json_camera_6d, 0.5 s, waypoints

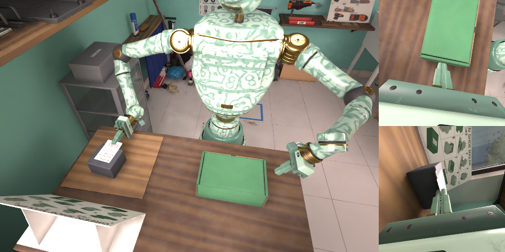R -347 76 1003, -30 74 -60, -4 -64 -76, 0. L 328 165 791, -48 56 68, 20 -68 70, 0. Base. Camera 838, -1 -71 -70
{"right": {"position": [-0.347, 0.076, 1.003], "rotation": [0.953, 0.202, -0.225, -0.044, -0.643, -0.765], "gripper": 0.000}, "left": {"position": [0.328, 0.165, 0.791], "rotation": [-0.852, -0.477, -0.214, 0.204, -0.681, 0.703], "gripper": 0.000}, "base": [0.000, 0.000, 0.000]}

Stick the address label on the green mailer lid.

{"right": {"position": [-0.337, 0.060, 0.992], "rotation": [0.953, 0.202, -0.225, -0.047, -0.636, -0.770], "gripper": 0.000}, "left": {"position": [0.328, 0.166, 0.791], "rotation": [-0.853, -0.477, -0.214, 0.204, -0.681, 0.704], "gripper": 0.000}, "base": [0.000, 0.000, 0.000]}
